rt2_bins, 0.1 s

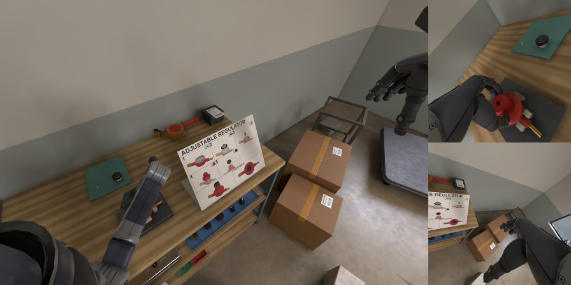R 481 -257 577, 0 0 -100, 100 0 0, 96, tips 15 -12 123, 21 106 124, 4 106 125, -13 107 122, -28 104 102. L 385 384 91, 0 0 -100, 39 -92 0, 48, tips 15 -15 124, 24 -78 125, 6 -78 125, -10 -40 66, -21 -39 59. Base. Head 12 44. Camera 113 17 780, 70 15 -70, 21 -98 0

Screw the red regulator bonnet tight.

0 128 128 128 128 128 128 0 128 128 128 128 128 128 128 128 128 128 128 128 128 128 128 128 128 128 128 128 128 155 128 128 128 128 128 128 128 128 128 128 128 128 128 128 128 128 128 128 128 128
